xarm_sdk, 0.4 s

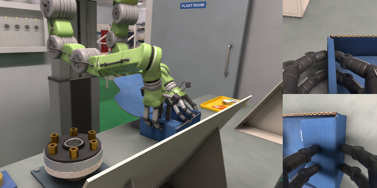R 568 -97 957, -1 36 -93, 9 -93 -36, 34, tips 18 -25 146, 18 25 146, -18 24 147, -18 -26 146. L 586 124 916, 75 1 -67, 4 -100 2, 5, tips 18 11 145, 18 -10 145, -18 -9 145, -18 11 146. Base. Camera 999 -721 1269, -62 74 -27, 76 65 5
right.set_servo_cartesian([567.7, -97.2, 957.3, -158.7, -1.2, 5.1])
right.set_gripper_position(228)
right.move_thumb(18.3, -25.1, 146.4)
right.move_index(18.4, 24.7, 146.4)
right.move_middle(-18.4, 24.4, 146.7)
right.move_ring(-18.4, -25.9, 145.9)
left.set_servo_cartesian([585.5, 124.4, 916.2, 178.1, -48.3, 3.7])
left.set_gripper_position(31)
left.move_thumb(18.1, 10.5, 145.0)
left.move_index(18.4, -10.1, 144.7)
left.move_middle(-18.4, -9.4, 145.3)
left.move_ring(-18.4, 11.1, 145.7)
base.move(0.0, 0.0, 0.0)

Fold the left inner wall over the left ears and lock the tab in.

right.set_servo_cartesian([567.4, -93.5, 940.3, -175.8, -17.7, 4.4])
right.set_gripper_position(127)
right.move_thumb(18.3, -19.0, 144.8)
right.move_index(18.4, 15.5, 143.9)
right.move_middle(-18.4, 14.7, 144.1)
right.move_ring(-18.4, -17.7, 144.3)
left.set_servo_cartesian([585.6, 123.9, 915.5, 178.1, -47.9, 3.7])
left.set_gripper_position(0)
left.move_thumb(18.1, 3.3, 142.0)
left.move_index(18.4, 1.8, 140.0)
left.move_middle(-18.4, 4.6, 138.3)
left.move_ring(-18.4, -2.1, 139.8)
base.move(0.0, -0.1, 0.0)
